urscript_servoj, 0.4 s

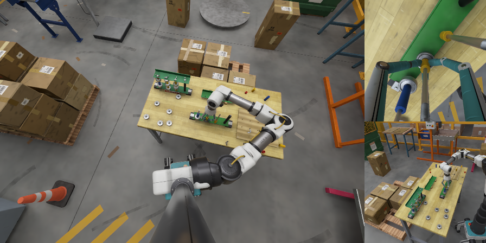R joints 77 67 -85 115 -98 86 63, 416 -261 70, 0 0 -100, -97 26 0, 14, tips 0 -14 198, 12 7 199, -11 6 199. Torso joints 408. Base. Camera 42 -17 1047, 36 -4 -93, -13 -99 0
servoj([1.3432, 1.1608, -1.4787, 2.0007, -1.7191, 1.4937, 1.0999])
rq_move(235)
set_thumb([0.000, -0.014, 0.198])
set_index([0.012, 0.007, 0.199])
set_middle([-0.011, 0.006, 0.199])
set_torso([0.408])
set_base([0.000, 0.000, 0.0000])

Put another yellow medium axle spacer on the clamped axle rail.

servoj([1.3430, 1.1613, -1.4786, 2.0013, -1.7197, 1.4926, 1.1004])
rq_move(234)
set_thumb([0.000, -0.015, 0.198])
set_index([0.013, 0.007, 0.199])
set_middle([-0.012, 0.006, 0.199])
set_base([0.000, 0.000, -0.0001])
